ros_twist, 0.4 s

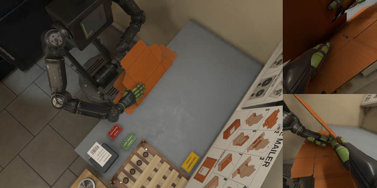R 417 -111 814, -43 45 -78, 38 88 30, 33, tips 57 103 75, 28 147 91, 5 156 100, -17 145 97, -39 121 88. L 374 41 758, 30 -3 -95, -95 7 -30, 30, tips 56 -104 75, 27 -143 97, 4 -155 100, -18 -145 97, -40 -123 85. Base. Camera 716 -391 1982, -18 26 -95, 77 64 3

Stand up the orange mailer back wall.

right_twist: {linear: {x: 0.000, y: 0.008, z: -0.034}, angular: {x: -0.11, y: -0.15, z: 0.02}}
right_gripper: {position: 0.020}
right_thumb: {thumb_x: 0.000, thumb_y: 0.000, thumb_z: -0.002}
right_index: {index_x: -0.001, index_y: -0.004, index_z: 0.006}
right_middle: {middle_x: -0.002, middle_y: -0.001, middle_z: 0.002}
right_ring: {ring_x: 0.000, ring_y: 0.002, ring_z: -0.002}
right_little: {little_x: -0.001, little_y: -0.001, little_z: -0.003}
left_twist: {linear: {x: 0.000, y: 0.000, z: 0.000}, angular: {x: 0.00, y: 0.00, z: 0.00}}
left_gripper: {position: 0.015}
left_thumb: {thumb_x: 0.000, thumb_y: 0.000, thumb_z: 0.000}
left_index: {index_x: 0.000, index_y: 0.003, index_z: 0.001}
left_middle: {middle_x: 0.000, middle_y: 0.003, middle_z: 0.002}
left_ring: {ring_x: 0.000, ring_y: 0.000, ring_z: 0.000}
left_little: {little_x: 0.000, little_y: 0.000, little_z: 0.000}
cmd_vel: {linear: {x: 0.000, y: 0.000}, angular: {z: 0.000}}
